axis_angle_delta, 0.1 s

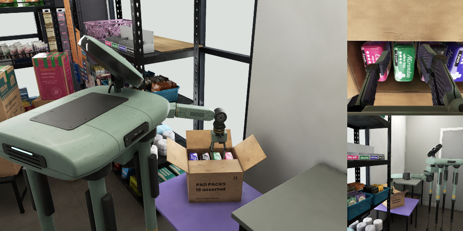R 767 -175 770, 0 0 -100, -49 87 0, 56. Base. Camera -600 -632 1641, 81 44 -40, 47 -88 -2

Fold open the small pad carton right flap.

position: -0.2 -0.1 -1.1; rotation: -0.04 -0.27 0.96 0.1
base: 0.0 0.0 0.0
